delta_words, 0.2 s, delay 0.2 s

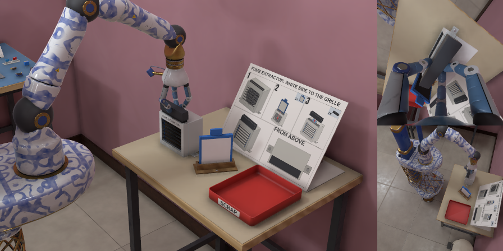R -43 792 1632, 1 100 1, 78 -1 63, 19, tips 0 -26 146, 8 10 142, -8 10 142. Base. Camera 1736, 0 47 88, 100 0 0

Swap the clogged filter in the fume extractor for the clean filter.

R left 6 up 32 near 4 tipaway 0 close 17t500527487i486487488m514487488
